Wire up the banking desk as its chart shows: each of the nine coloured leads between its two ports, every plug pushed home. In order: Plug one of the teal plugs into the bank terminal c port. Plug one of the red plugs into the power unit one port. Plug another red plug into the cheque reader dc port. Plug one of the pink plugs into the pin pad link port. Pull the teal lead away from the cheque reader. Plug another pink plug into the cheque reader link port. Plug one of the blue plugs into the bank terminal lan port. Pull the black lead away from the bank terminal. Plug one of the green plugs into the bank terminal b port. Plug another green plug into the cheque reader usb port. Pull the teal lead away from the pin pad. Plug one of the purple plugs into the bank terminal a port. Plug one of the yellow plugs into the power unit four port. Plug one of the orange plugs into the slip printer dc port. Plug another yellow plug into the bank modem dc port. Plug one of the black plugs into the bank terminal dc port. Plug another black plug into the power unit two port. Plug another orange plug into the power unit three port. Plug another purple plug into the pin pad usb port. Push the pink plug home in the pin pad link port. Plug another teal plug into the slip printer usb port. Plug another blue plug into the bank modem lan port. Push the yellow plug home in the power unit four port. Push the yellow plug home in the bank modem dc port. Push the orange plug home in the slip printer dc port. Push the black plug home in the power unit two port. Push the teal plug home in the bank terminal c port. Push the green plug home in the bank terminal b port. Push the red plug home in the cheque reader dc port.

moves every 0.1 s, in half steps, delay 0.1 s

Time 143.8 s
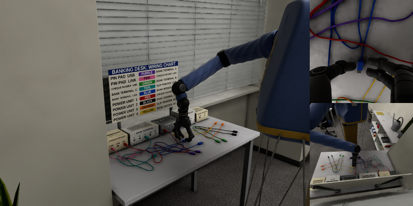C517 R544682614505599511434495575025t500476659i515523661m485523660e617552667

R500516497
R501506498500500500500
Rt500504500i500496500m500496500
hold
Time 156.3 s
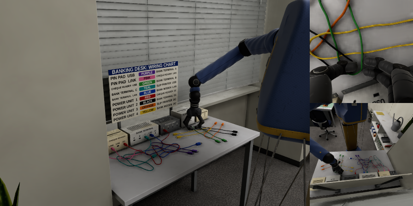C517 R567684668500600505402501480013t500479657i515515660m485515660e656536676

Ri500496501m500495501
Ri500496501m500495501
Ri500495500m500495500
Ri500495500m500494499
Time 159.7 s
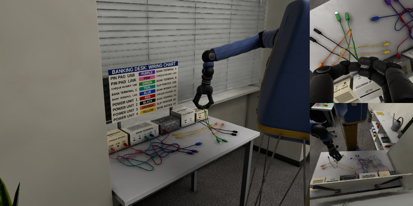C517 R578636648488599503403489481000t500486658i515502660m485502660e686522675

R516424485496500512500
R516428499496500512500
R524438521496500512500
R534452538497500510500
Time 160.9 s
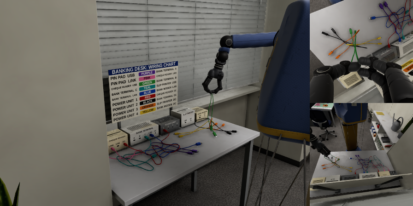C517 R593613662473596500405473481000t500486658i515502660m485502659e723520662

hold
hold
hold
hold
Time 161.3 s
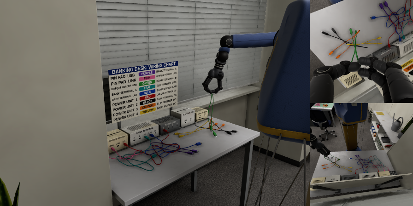C517 R593613663473596500405474481000t500486658i515502660m485502659e723520662

R505488494
R508476493500500503500
R512460491498500506500
R516446489498500509500
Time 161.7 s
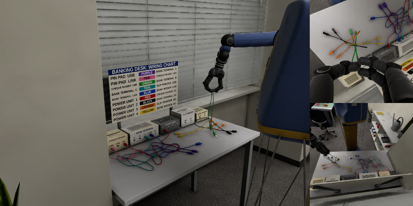C517 R594610662472596500406472481000t500486658i515502660m485502659e725520661

R517440488498500509500e542510474
R518438486498500509500e541514476
R517438488497500508500
R518440486497500508500i500497498
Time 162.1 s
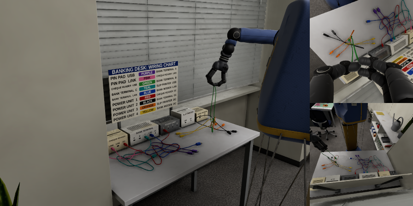C517 R597598660465594499408466482000t500486658i515502660m485502659e733521656

R517440488500500507500e540498473
R518440489500500507500e538486476
R516444489498500506500e535480474
R513452490498500506500e533480480
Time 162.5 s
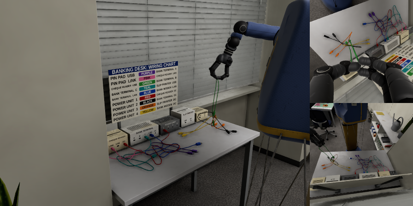C517 R601585658460592498410461482000t500486658i515502660m485502659e740521652

R509468492e524486481
R505480494498498503500e520488487
R502490497
hold
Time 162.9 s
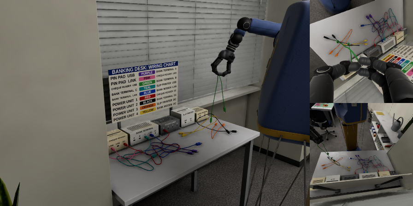C517 R602579657457590497411457482000t500486658i515502659m485502659e744518649

hold
hold
hold
hold
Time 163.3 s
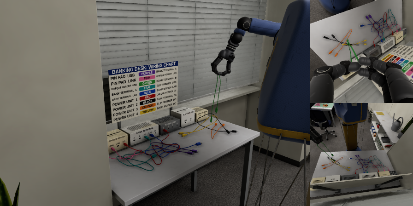C517 R602580657457590497411457482000t500486658i515502659m485502659e745517648

hold
hold
hold
hold
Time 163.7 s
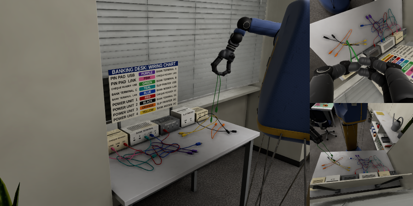C517 R602580657457590497411457482000t500486658i515502659m485502659e745517648

hold
hold
hold
hold
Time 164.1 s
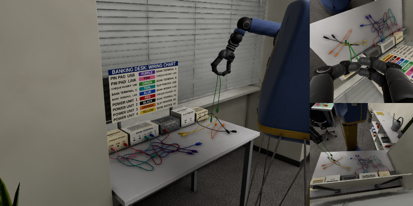C517 R602580657457590497411457482000t500486658i515502659m485502659e745517648

hold
hold
hold
hold
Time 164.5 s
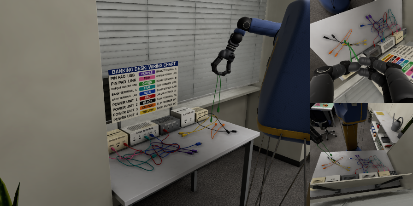C517 R602580657457590497411457482000t500486658i515502659m485502659e745517648

hold
hold
hold
hold
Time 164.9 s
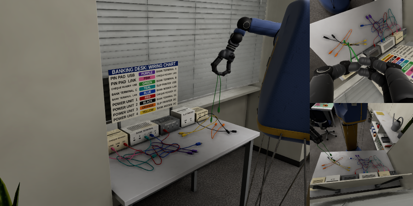C517 R602580657457590497411457482000t500486658i515502659m485502659e745517648

hold
hold
hold
hold
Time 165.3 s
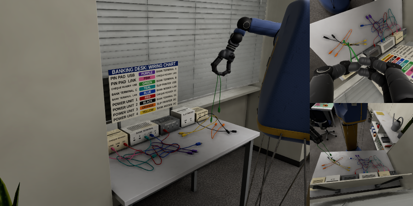C517 R602580657457590497411457482000t500486658i515502659m485502659e745517648

hold
hold
R494500491
R485504484
R472510474
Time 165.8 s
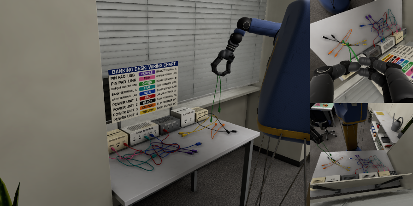C517 R601580656457590497411458482000t500486658i515502659m485502659e744517649

R461514466
R453518460501500498500
R451520458
R453520460
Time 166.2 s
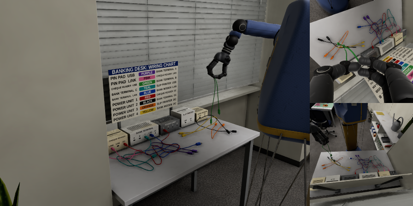C517 R592584649458591497411458482000t500486658i515502659m485501659e737516654

R454518461
R454518458
R453520460
R448520469
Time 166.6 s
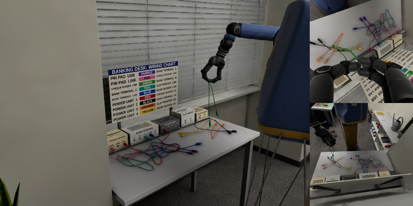C517 R582589641458591497411459482000t500486658i515502659m485501659e725516661

R444518478
R442514497501500498500
R445508516
R450502533
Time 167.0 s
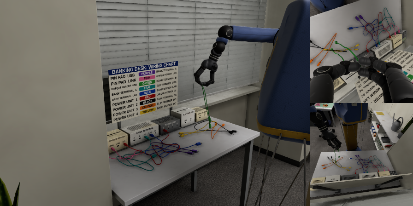C517 R570594639459591497410460482000t500486658i515502659m485501659e710518668

R458498543
R462496547
R465496546
R469496542
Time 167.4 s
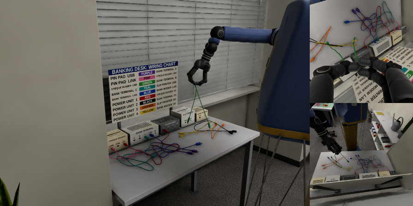C517 R561594649459591497410460482000t500486658i515502659m485501659e702519671

R474496535e489496504
R482494521e494496501
R490494510e500496500
R498496503
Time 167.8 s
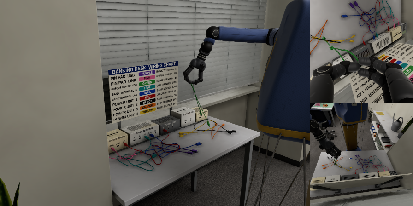C517 R555594656459591497410459482000t500486658i515502659m485501659e698518672

hold
hold
hold
hold
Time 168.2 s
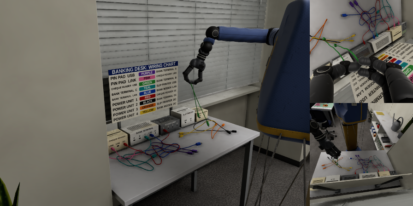C517 R555594657459591497410459482000t500486658i515502659m485501659e697518672

hold
hold
R501496496
hold
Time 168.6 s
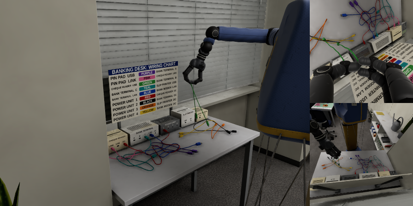C517 R555594657459591497410459482000t500486658i515502659m485501659e697518672

hold
hold
hold
hold
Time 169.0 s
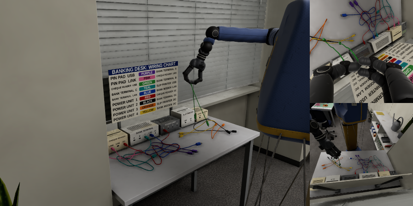C517 R555594657459591497410459482000t500486658i515502659m485501659e697518672

hold
hold
hold
hold
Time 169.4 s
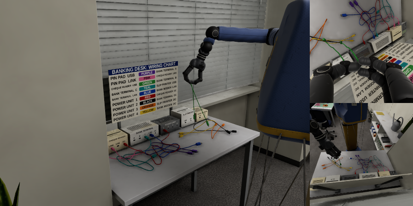C517 R555594657459591497410459482000t500486658i515502659m485501659e697518672

hold
hold
hold
hold
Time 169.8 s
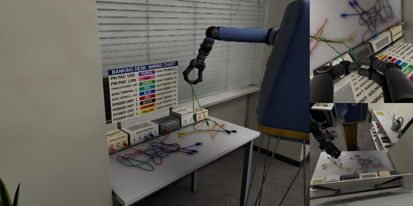C517 R555594657459591497410459482000t500486658i515502659m485501659e697518672

hold
hold
hold
hold
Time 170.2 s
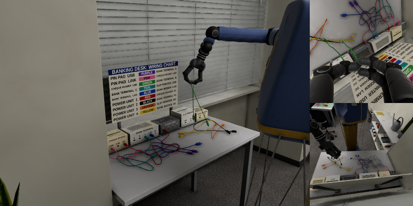C517 R555594657459591497410459482000t500486658i515502659m485501659e697518672

hold
hold
hold
hold
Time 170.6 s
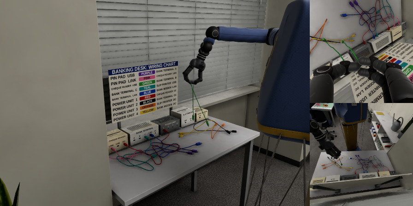C517 R555594657459591497410459482000t500486658i515502659m485501659e697518672

hold
hold
R495500494
R488504489
R479508482500500497500
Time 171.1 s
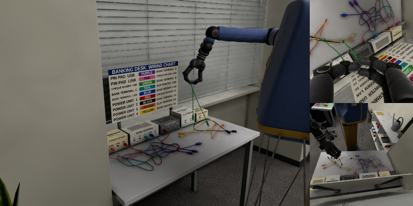C517 R555594657459591497410459482000t500486658i515502659m485501659e697518672

R473508480
R470510477502500497500
R471510478502500497500
R472510477
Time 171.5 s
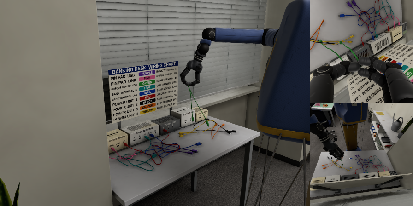C517 R549597653461592498410461482000t500486658i515502659m485501659e689519674

R476510479500502497500
R484506485
R490502490501500498500
R498500493
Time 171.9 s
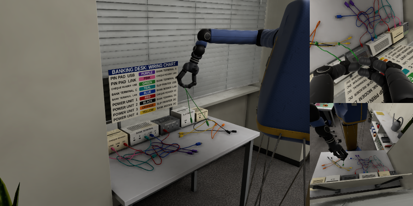C517 R544600650463593498409463483000t500486658i515502659m485501659e681520676

hold
R501496496
hold
hold
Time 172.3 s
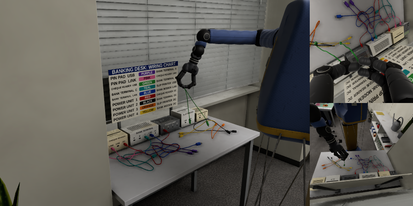C517 R544600649463593498409463482000t500486658i515502659m485501659e680520676

hold
hold
hold
hold
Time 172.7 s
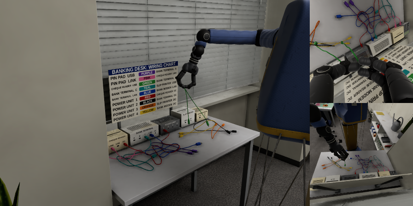C517 R543600649463593498409463482000t500486658i515502659m485501659e680520676

hold
hold
hold
hold
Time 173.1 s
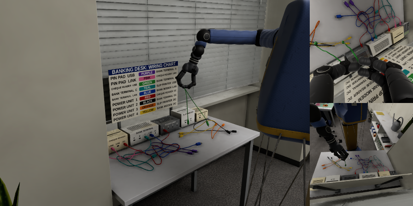C517 R543600649463593498409463482000t500486658i515502659m485501659e680520676

hold
hold
hold
hold
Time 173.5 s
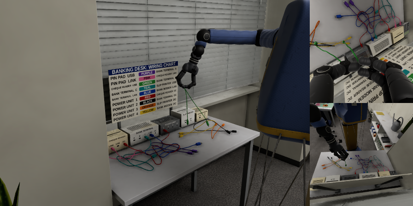C517 R543600649463593498409463482000t500486658i515502659m485501659e680520676

hold
hold
hold
hold
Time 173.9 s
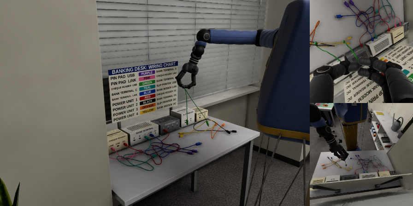C517 R543600649463593498409463482000t500486658i515502659m485501659e680520676

hold
hold
hold
R493500492501500498500
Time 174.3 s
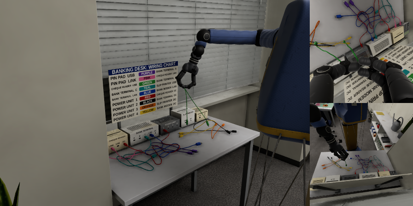C517 R543600649463593498409463482000t500486658i515502659m485501659e680520676

R486508485
R475516476501500496500
R469520472502500494500
R464522468502500494500
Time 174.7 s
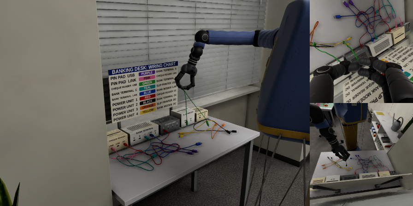C517 R541602647465593498408465482000t500486658i515502659m485501659e674521677

R467524468502500494500e440506503
R467524468502500494500e439502502
R467522468502500494500
R467524468502500494500
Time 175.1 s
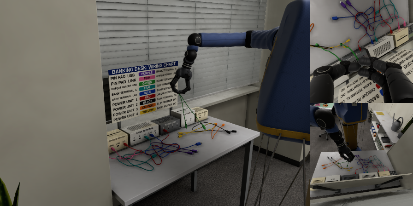C517 R533608641469595500407470482000t500486658i515502659m485501659e661522677

R466524469502500494500
R467522470502500494500
R472518471501500496500e451496496
R481512478500500497500e464490495
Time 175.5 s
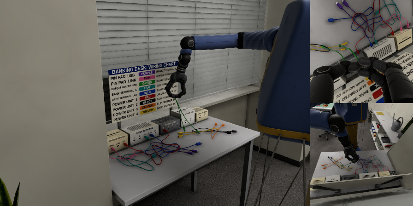C517 R526614635474596500405474481000t500486658i515502659m485501659e647524677

R490504487501500498500e481486498
R496502492
hold
hold
